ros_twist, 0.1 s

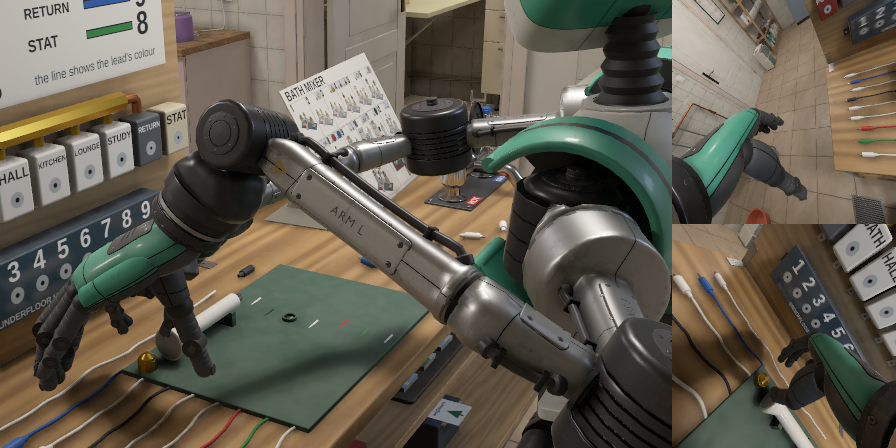R 606 152 78, 16 -13 -98, 93 36 10, 40, tips 15 19 125, 23 74 126, 6 74 125, -10 40 66, -22 39 60. L 312 494 274, 1 0 -100, -88 -47 -1, 96, tips 15 12 123, 21 -106 124, 4 -106 125, -13 -107 122, -28 -104 102. Base. Camera -150 980 648, 45 -81 -36, -88 -48 0

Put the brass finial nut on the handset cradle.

right_twist: {linear: {x: 0.005, y: -0.003, z: -0.094}, angular: {x: 0.00, y: 0.00, z: 0.00}}
right_gripper: {position: 0.040}
right_thumb: {thumb_x: 0.000, thumb_y: 0.000, thumb_z: 0.000}
right_index: {index_x: 0.000, index_y: 0.000, index_z: 0.000}
right_middle: {middle_x: 0.000, middle_y: 0.000, middle_z: 0.000}
right_ring: {ring_x: 0.000, ring_y: 0.000, ring_z: 0.000}
right_little: {little_x: 0.000, little_y: 0.000, little_z: 0.000}
left_twist: {linear: {x: 0.000, y: 0.000, z: 0.000}, angular: {x: 0.00, y: 0.00, z: 0.00}}
left_gripper: {position: 0.096}
left_thumb: {thumb_x: 0.000, thumb_y: 0.000, thumb_z: 0.000}
left_index: {index_x: 0.000, index_y: 0.000, index_z: 0.000}
left_middle: {middle_x: 0.000, middle_y: 0.000, middle_z: 0.000}
left_ring: {ring_x: 0.000, ring_y: 0.000, ring_z: 0.000}
left_little: {little_x: 0.000, little_y: 0.000, little_z: 0.000}
cmd_vel: {linear: {x: 0.000, y: 0.000}, angular: {z: 0.00}}
